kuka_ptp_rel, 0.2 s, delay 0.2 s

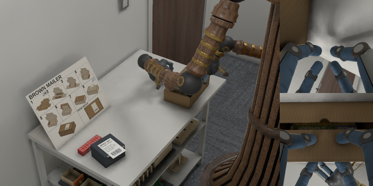R joints -32 -8 -29 111 -18 -77 -17, 377 195 136, 44 27 -86, 15 92 36, 64, tips 0 -42 179, 42 -2 178, 0 42 178, -42 1 179. L joints -77 -26 73 86 72 -65 -92, 559 265 50, 29 -66 -69, -9 70 -71, 30, tips 0 25 179, 26 -1 179, 0 -25 179, -25 0 179. Torso joints 548. Base. Camera -1182 1297 1445, 72 -35 -60, -45 -89 -1

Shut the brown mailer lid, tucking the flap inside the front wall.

R: PTP_REL {A1 -0.07, A2 -1.68, A3 0.49, A4 -0.96, A5 -1.20, A6 4.46, A7 -0.11}
R: GRIP(64.3)
R: SET_index({index_x -0.2, index_y 1.4, index_z -0.3})
L: GRIP(29.6)
